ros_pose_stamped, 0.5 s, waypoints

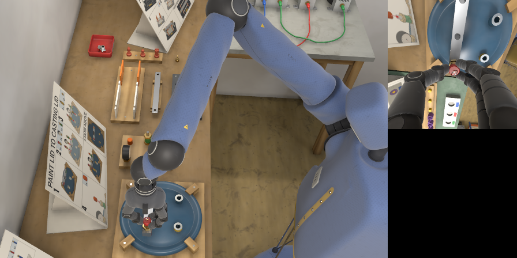R 648 170 126, 0 0 -100, -97 -23 0, 11, tips 0 -17 176, 15 16 177, -15 18 178. Base. Camera 467 826 1389, 6 -63 -77, -98 -19 7
pose: {position: {x: 0.6479, y: 0.1705, z: 0.1259}, orientation: {x: -0.786, y: 0.619, z: 0.000, w: 0.003}}
gripper: {position: 0.0115}
thumb: {thumb_x: 0.0000, thumb_y: -0.0168, thumb_z: 0.1760}
index: {index_x: 0.0152, index_y: 0.0162, index_z: 0.1769}
middle: {middle_x: -0.0152, middle_y: 0.0182, middle_z: 0.1778}
base: {forward: 0.0000, left: 0.0000, turn_left: 0.000}

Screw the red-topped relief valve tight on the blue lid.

pose: {position: {x: 0.6464, y: 0.1681, z: 0.1268}, orientation: {x: -0.421, y: 0.907, z: 0.001, w: 0.003}}
gripper: {position: 0.0000}
thumb: {thumb_x: 0.0000, thumb_y: 0.0104, thumb_z: 0.1618}
index: {index_x: 0.0152, index_y: -0.0019, index_z: 0.1687}
middle: {middle_x: -0.0152, middle_y: -0.0051, middle_z: 0.1679}
